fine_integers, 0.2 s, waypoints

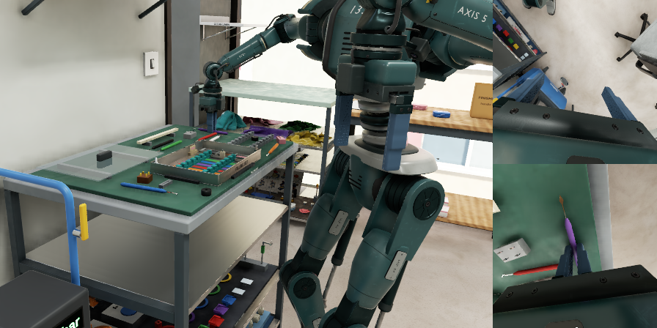R 276 -575 865, 0 0 -100, -71 -71 0, 10. L 360 478 1089, 0 0 -100, 0 100 0, 110. Base. Camera 725 993 1251, -34 -89 -30, -94 34 4
27565,-57540,86499,-29009,12051,10,962,35991,47838,108899,10,-31415,1,11000,0,0,0

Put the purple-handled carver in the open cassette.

27572,-57537,86496,-29056,11928,-9,0,35999,47842,108902,7,-31419,-1,11000,25,18,8
